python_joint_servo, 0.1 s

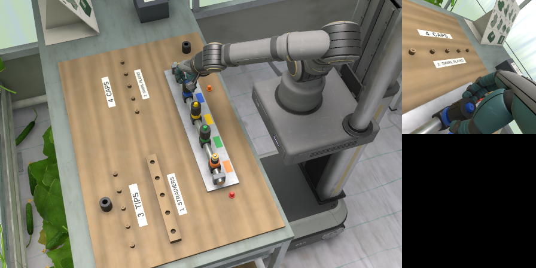R joints 91 -36 79 132 7 35 54, 394 -97 101, 0 1 -100, 38 -93 0, 36, tips 13 15 105, 20 63 105, 6 63 105. Torso joints 511. Base. Camera 626 767 1135, -17 -54 -82, -95 30 0
arm.servo_j([1.594, -0.623, 1.376, 2.303, 0.122, 0.609, 0.950])
arm.gripper.move(0.036)
arm.move_thumb(0.013, 0.015, 0.105)
arm.move_index(0.020, 0.063, 0.105)
arm.move_middle(0.006, 0.063, 0.105)
torso.move(0.511)
base.move(0.000, 0.000, 0.000)

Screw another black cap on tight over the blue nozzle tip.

arm.servo_j([1.173, -0.339, 0.915, 2.453, 0.040, 0.297, 0.405])
arm.move_middle(0.006, 0.064, 0.105)
